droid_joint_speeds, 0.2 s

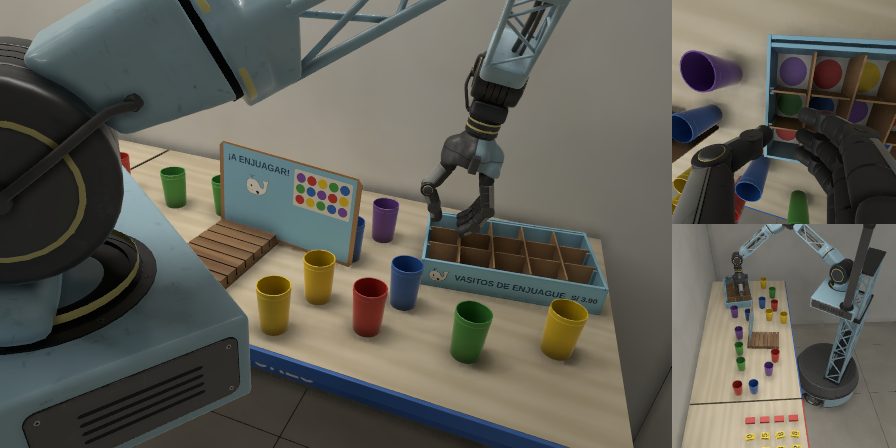R joints 13 61 41 86 143 -51 -96, 772 198 117, -10 11 -99, 68 -72 -15, 30, tips 0 -27 176, 30 26 178, 0 26 178, -30 26 178. Torso joints 627. Base. Camera 46 -386 584, 53 70 -49, 82 -58 5

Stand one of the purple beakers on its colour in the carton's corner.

[-0.10, -0.05, 0.02, 0.04, -0.10, -0.01, -0.03, 0.77, 0.000, -0.008, 0.000, 0.000, 0.012, 0.000, 0.000, 0.009, 0.002, 0.000, 0.007, 0.002, 0.001, 0.000, 0.000, 0.00]
